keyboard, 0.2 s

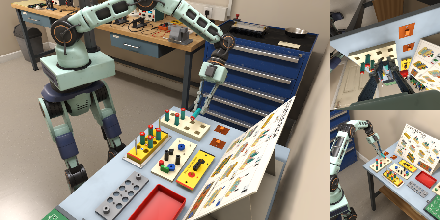R 158 551 831, -32 80 -51, 84 -1 -55, 17. Base. Camera 1488, 1 56 83, 100 -3 0

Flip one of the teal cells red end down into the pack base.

> a26 r30 s21 i10 l6 x8
